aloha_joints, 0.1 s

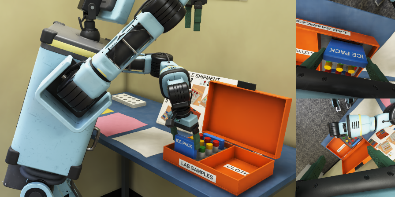R joints 153 9 -89 62 -53 115 -118, 430 -45 534, 0 0 -100, 0 100 0, 110. L joints 107 -2 -97 92 75 -93 129, 425 -63 105, 22 15 -96, -55 83 1, 100. Torso joints 465. Base. Camera 93 -1263 636, 15 95 -28, 99 -15 2
[1.859, -0.033, -1.700, 1.610, 1.313, -1.619, 2.244, 0.91, 2.665, 0.155, -1.550, 1.085, -0.921, 2.010, -2.052, 1.00, 0.465, 0.000, 0.000, 0.000]

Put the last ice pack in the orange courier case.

[1.853, -0.034, -1.707, 1.614, 1.300, -1.616, 2.260, 0.80, 2.665, 0.155, -1.550, 1.085, -0.921, 2.010, -2.051, 1.00, 0.465, 0.000, 0.000, 0.000]
